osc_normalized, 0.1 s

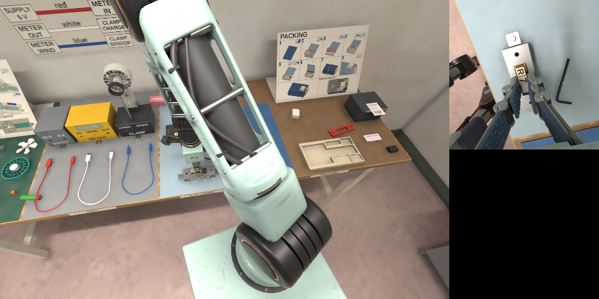R 386 67 52, 1 0 -100, 98 -19 1, 13. Base. Camera -14 110 755, 52 -19 -83, -35 -94 0

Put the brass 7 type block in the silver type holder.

[-0.001, 0.000, -0.014, 0.000, 0.000, 0.000, 1.00, 0.000, 0.000, 0.000]
